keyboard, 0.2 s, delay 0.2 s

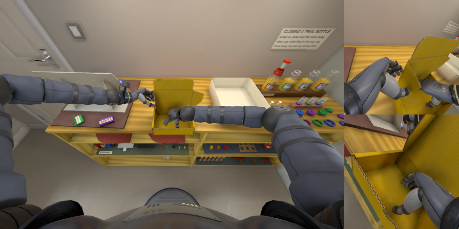R 11 603 416, 0 100 0, -45 0 89, 72, tips 14 4 125, 21 91 126, 4 91 125, -13 94 121, -28 95 107. L -100 475 472, 78 62 -10, -12 -1 -99, 45, tips 16 -16 124, 21 -76 125, 4 -76 125, -13 -77 122, -28 -79 109. Base. Head 0 52. Camera 1460, 0 78 62, 100 0 0

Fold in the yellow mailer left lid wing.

R> z4 L> d9 w2 k1 x13 thumb 0 -2 0 index 0 3 0 middle 0 4 0 ring 0 4 0 little 0 4 0
